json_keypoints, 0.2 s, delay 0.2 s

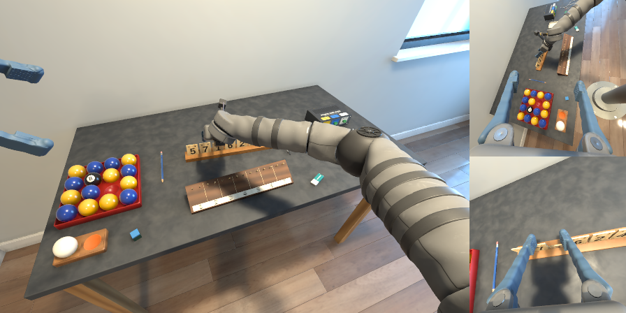R 746 67 94, 69 23 -69, 20 -97 -12, 52. L 389 295 442, 55 -50 -67, -84 -36 -41, 124. Camera 102 -2 610, 72 -2 -70, -3 -100 0
{"right": {"points": [663.1, 39.3, 176.1, 738.7, 101.8, 98.1, 753.4, 31.4, 89.5]}, "left": {"points": [323.9, 354.8, 522.4, 329.2, 268.9, 412.1, 449.7, 320.6, 471.6]}}

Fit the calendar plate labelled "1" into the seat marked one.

{"right": {"points": [642.8, 28.0, 156.4, 720.2, 81.3, 73.5, 735.0, 10.4, 73.3]}, "left": {"points": [323.8, 355.0, 522.4, 329.2, 269.1, 412.1, 449.7, 320.8, 471.6]}}
